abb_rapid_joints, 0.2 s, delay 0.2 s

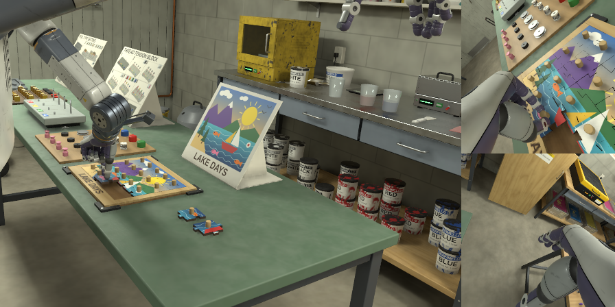R joints 110 17 -82 83 -106 91 -116, 607 -13 468, 0 0 -100, 100 0 0, 96, tips 15 -12 123, 21 106 124, 4 106 125, -13 107 122, -28 104 102. L joints 56 96 -105 113 -140 76 -32, 248 602 35, 1 5 -100, 29 -96 -5, 2, tips 16 -33 124, 16 -56 125, 7 -44 66, -10 -42 59, -21 -41 53. Torso joints 791. Camera 247 -568 478, 27 91 -31, 96 -26 7
T_ROB_R: MoveAbsJ [110.3,17.5,-81.6,83.1,-106.2,91.2,-115.8], vmax, fine, tool0;
T_ROB_R: g_MoveTo 96.0;
T_ROB_R: Set_thumb [15.0,-12.0,123.1];
T_ROB_R: Set_index [21.1,105.6,124.2];
T_ROB_R: Set_middle [4.0,106.3,125.3];
T_ROB_R: Set_ring [-12.5,106.7,121.6];
T_ROB_R: Set_little [-28.1,104.4,102.2];
T_ROB_L: MoveAbsJ [56.4,96.0,-104.9,113.4,-140.2,75.5,-31.8], vmax, fine, tool0;
T_ROB_L: g_MoveTo 1.8;
T_ROB_L: Set_thumb [15.8,-33.1,124.3];
T_ROB_L: Set_index [16.1,-55.6,125.5];
T_ROB_L: Set_middle [6.6,-44.2,66.0];
T_ROB_L: Set_ring [-10.1,-41.6,58.9];
T_ROB_L: Set_little [-21.3,-40.6,53.1];
Set_torso [790.9];

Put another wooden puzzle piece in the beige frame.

T_ROB_L: MoveAbsJ [55.9,94.8,-105.3,112.5,-140.3,75.6,-31.1], vmax, fine, tool0;
T_ROB_L: g_MoveTo 0.3;
T_ROB_L: Set_thumb [16.9,-37.9,123.0];
T_ROB_L: Set_index [17.0,-50.2,123.7];
T_ROB_L: Set_middle [6.6,-44.2,66.2];
T_ROB_L: Set_ring [-10.2,-41.5,59.0];
T_ROB_L: Set_little [-20.9,-40.6,53.1];
